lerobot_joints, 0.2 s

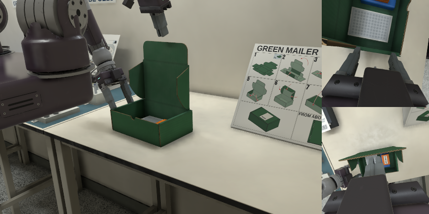R joints -24 34 -2 94 -12 38 33, 536 -13 331, 31 0 -95, -2 -100 0, 4. L joints 7 39 49 70 51 38 -142, 451 132 84, 0 -48 -88, -100 0 0, 69. Torso joints 862. Base. Camera -275 -795 448, 67 67 -32, 69 -72 -6
{"right_j1.pos": -23.5, "right_j2.pos": 33.8, "right_j3.pos": -1.8, "right_j4.pos": 93.8, "right_j5.pos": -11.9, "right_j6.pos": 38.0, "right_j7.pos": 32.9, "right_grip.pos": 5, "left_j1.pos": 7.2, "left_j2.pos": 39.2, "left_j3.pos": 48.8, "left_j4.pos": 70.0, "left_j5.pos": 50.8, "left_j6.pos": 37.6, "left_j7.pos": -142.5, "left_grip.pos": 74, "t1.pos": 862.0, "forward.pos": 0.0, "left.pos": 0.0, "turn_left.pos": 0.0}

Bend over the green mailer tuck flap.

{"right_j1.pos": -23.1, "right_j2.pos": 35.8, "right_j3.pos": -1.3, "right_j4.pos": 92.5, "right_j5.pos": -11.8, "right_j6.pos": 36.7, "right_j7.pos": 32.1, "right_grip.pos": 38, "left_j1.pos": 6.9, "left_j2.pos": 39.9, "left_j3.pos": 48.6, "left_j4.pos": 69.8, "left_j5.pos": 50.3, "left_j6.pos": 37.3, "left_j7.pos": -141.7, "left_grip.pos": 74, "t1.pos": 861.6, "forward.pos": 0.1, "left.pos": 0.1, "turn_left.pos": 0.0}
